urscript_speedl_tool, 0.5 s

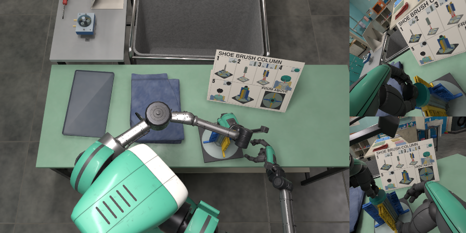R 340 1298 350, -63 67 38, 52 0 86, 51, tips 15 14 125, 24 80 125, 6 80 125, -10 40 66, -22 39 60. L 243 1293 450, -6 100 2, 25 4 -97, 28, tips 14 -28 124, 24 -72 125, 6 -70 125, -10 -44 56, -22 -42 51. Base. Camera 1531, 1 93 36, 100 -1 0

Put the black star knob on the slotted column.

speedl(in_tool([0.000, 0.000, 0.000, 0.00, 0.00, 0.00]), a=5) # right
rq_move(119) # right
set_thumb([0.000, 0.000, 0.000]) # right
set_index([0.000, 0.000, 0.000]) # right
set_middle([0.000, 0.000, 0.000]) # right
set_ring([0.000, 0.000, 0.000]) # right
set_little([0.000, 0.000, 0.000]) # right
speedl(in_tool([0.003, 0.000, -0.009, 0.00, 0.00, 0.00]), a=5) # left
rq_move(220) # left
set_thumb([-0.002, 0.020, 0.012]) # left
set_index([0.001, -0.011, 0.004]) # left
set_middle([0.001, -0.009, 0.004]) # left
set_ring([0.000, 0.000, 0.000]) # left
set_little([0.000, 0.000, 0.000]) # left
set_base([0.000, 0.000, 0.000])
